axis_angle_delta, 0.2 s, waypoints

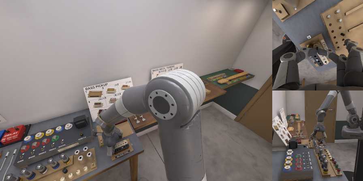R 387 280 44, 4 -1 -100, 99 -14 4, 0, tips 0 -14 158, 30 95 176, 0 10 160, -30 95 176. Base. Camera 28 153 745, 81 -4 -58, -5 -100 0

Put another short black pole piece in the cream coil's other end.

position: 0.0 -0.1 -0.7; gripper: 0.0; thumb: 0.0 0.4 -0.2; index: 0.0 0.0 0.0; middle: 0.0 -0.6 -0.3; ring: 0.0 0.0 0.0
base: 0.0 0.0 0.0
